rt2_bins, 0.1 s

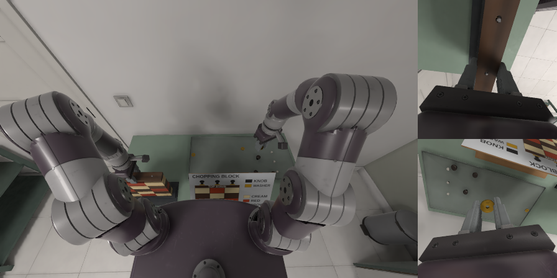R 387 -239 370, -1 0 -100, -44 90 0, 27. L 279 339 283, -4 1 -100, -100 -2 4, 40. Base. Head 0 54. Camera 15 1 947, 58 0 -81, 0 -100 0

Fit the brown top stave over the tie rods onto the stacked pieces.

0 128 128 128 128 128 128 255 128 128 126 126 124 128 175 128 128 128 128 128
